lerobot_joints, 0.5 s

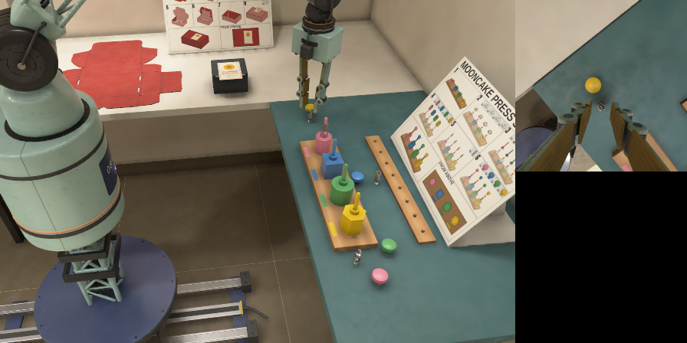R joints -14 44 110 -1 26 -30, 736 170 874, 0 -1 -100, 70 -71 0, 37. Torso joints 155. Base. Camera 417 -946 1627, 10 73 -67, 99 -14 0
{"j1.pos": -13.7, "j2.pos": 44.3, "j3.pos": 110.3, "j4.pos": -0.7, "j5.pos": 25.7, "j6.pos": -30.3, "grip.pos": 21, "t1.pos": 155.3, "forward.pos": 0.0, "left.pos": 0.0, "turn_left.pos": 0.0}

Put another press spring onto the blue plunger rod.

{"j1.pos": -13.5, "j2.pos": 45.2, "j3.pos": 110.7, "j4.pos": -0.1, "j5.pos": 24.1, "j6.pos": -30.9, "grip.pos": 21, "t1.pos": 155.3, "forward.pos": -0.1, "left.pos": 0.0, "turn_left.pos": 0.0}
